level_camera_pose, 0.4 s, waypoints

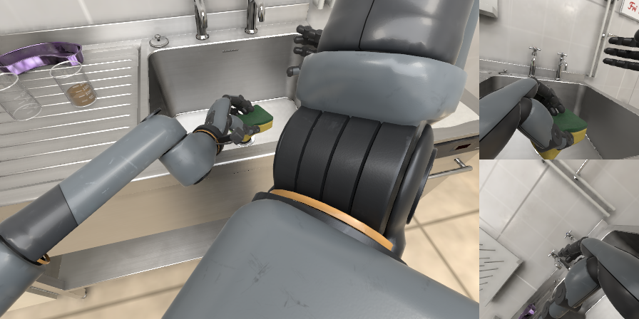R 113 257 453, -97 -2 25, 25 -7 96, 96, tips 17 -13 122, 29 106 124, 6 107 125, -18 107 121. L 24 408 432, 69 57 44, 32 31 -90, 37, tips 17 -15 124, 25 -66 124, 6 -71 125, -15 -70 122. Camera 449, 0 80 60, 100 0 0
R528564363403498525525493596096t500500500i500500500m500500500r500500500 L506602358569557544532531410037t500500500i500500500m500500500r500500500

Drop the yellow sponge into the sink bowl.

L490602364569557544532531410022t500494500m500504498r500502500
